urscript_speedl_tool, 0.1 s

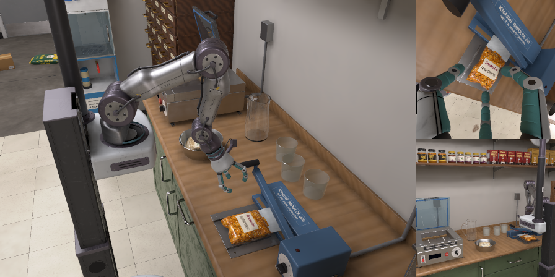R 87 769 907, 46 89 1, 38 -19 -90, 62, tips 0 -44 123, 30 17 123, -30 17 123. Camera 939, 0 55 84, 100 0 0

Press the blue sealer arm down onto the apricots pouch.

speedl(in_tool([0.109, -0.134, -0.047, 0.12, 0.34, -0.65]), a=5)
rq_move(150)
set_thumb([0.000, 0.022, 0.000])
set_index([0.030, 0.022, 0.001])
set_middle([-0.030, 0.022, 0.001])
